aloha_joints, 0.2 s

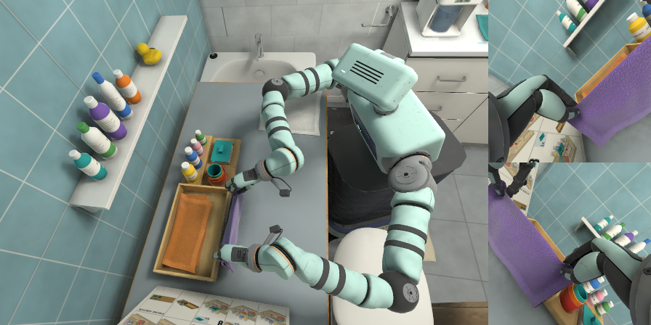R joints 123 19 -71 78 76 -113 123, 646 123 946, 40 -3 -92, 91 -6 40, 3, tips 13 34 103, 17 48 106, 3 51 104. L joints 79 78 -33 92 89 -60 33, 716 302 946, 38 -13 -91, -87 28 -40, 3, tips 12 -29 104, 14 -42 105, 4 -47 105. Torso joints 78. Base. Camera 608 458 1693, -1 -50 -86, -97 21 -11
[1.384, 1.358, -0.578, 1.604, 1.561, -1.041, 0.578, 0.03, 0.012, -0.029, 0.104, 0.014, -0.042, 0.105, 0.004, -0.047, 0.105, 2.152, 0.331, -1.237, 1.360, 1.327, -1.979, 2.144, 0.03, 0.013, 0.034, 0.103, 0.017, 0.048, 0.106, 0.003, 0.051, 0.104, 0.078, 0.000, 0.000, 0.000]

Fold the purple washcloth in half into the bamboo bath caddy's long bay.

[1.386, 1.345, -0.579, 1.593, 1.547, -1.032, 0.573, 0.00, 0.015, -0.044, 0.099, 0.016, -0.030, 0.100, 0.004, -0.044, 0.103, 2.148, 0.333, -1.241, 1.353, 1.310, -1.964, 2.132, 0.00, 0.014, 0.042, 0.099, 0.017, 0.036, 0.101, 0.003, 0.049, 0.103, 0.078, 0.000, 0.000, 0.000]
